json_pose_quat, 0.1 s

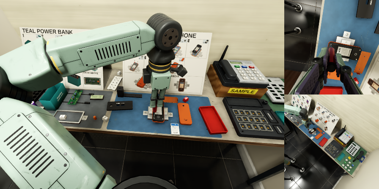R 579 -22 945, 1 0 -100, 98 18 1, 12. Base. Head 4 45. Camera 236 5 1320, 70 5 -71, 6 -100 0
{"arm": {"position": [0.579, -0.022, 0.945], "rotation": [0.003, 0.641, 0.768, 0.002], "gripper": 0.012}, "base": [0.000, 0.000, 0.000], "head": [0.065, 0.789]}

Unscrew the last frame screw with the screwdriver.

{"arm": {"position": [0.577, -0.022, 0.941], "rotation": [-0.001, 0.415, 0.910, 0.000], "gripper": 0.000}, "head": [0.062, 0.789]}
